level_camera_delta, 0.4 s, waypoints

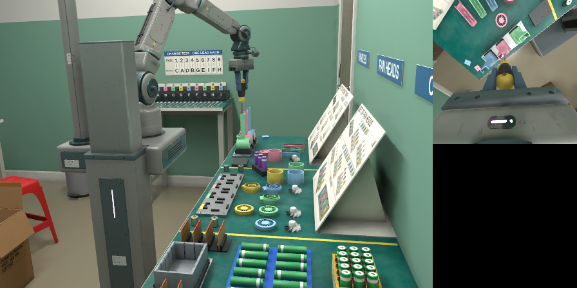R 103 205 1798, 1 100 -1, -72 0 -70, 31. Base. Camera 1285, -1 24 97, 100 4 0

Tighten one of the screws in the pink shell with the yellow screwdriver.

R499496493500419501469 B500500500
